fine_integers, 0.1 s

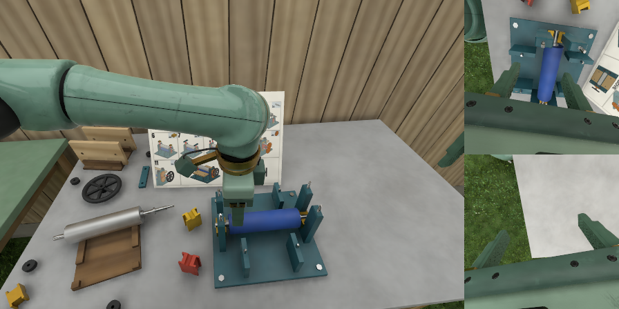R 321 -417 304, 1 0 -100, 99 15 1, 110. L 399 -43 198, 0 -1 -100, 100 -10 1, 66. Base. Head -6 43. Camera 153 -8 566, 73 -7 -68, -10 -100 0
32054,-41722,30404,20477,23795,117,11000,39889,-4274,19849,23158,21051,-67,6638,0,0,0,-972,7515

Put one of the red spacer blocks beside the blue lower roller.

32059,-41737,30413,20471,23786,103,11000,37448,1386,21494,24144,20055,-101,6638,-7,-4,-3,-973,7515
